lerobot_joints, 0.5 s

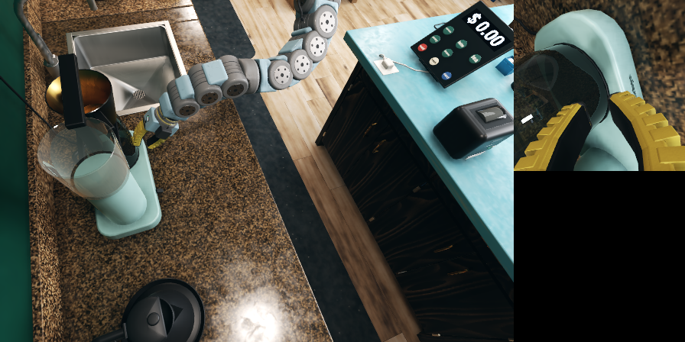R joints 93 5 -23 21 -48 -21 96, 261 -621 87, -5 -63 -77, 7 77 -63, 21. Torso joints 490. Base. Camera 802 -549 857, -40 26 -88, 36 93 11
{"j1.pos": 93.0, "j2.pos": 5.1, "j3.pos": -22.7, "j4.pos": 21.2, "j5.pos": -48.4, "j6.pos": -20.9, "j7.pos": 96.1, "grip.pos": 23, "t1.pos": 490.4, "forward.pos": 0.0, "left.pos": 0.0, "turn_left.pos": 0.0}

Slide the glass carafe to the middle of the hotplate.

{"j1.pos": 81.7, "j2.pos": 2.4, "j3.pos": -26.2, "j4.pos": 27.1, "j5.pos": -54.5, "j6.pos": -23.0, "j7.pos": 88.3, "grip.pos": 67, "t1.pos": 490.7, "forward.pos": 0.1, "left.pos": 0.0, "turn_left.pos": 0.0}
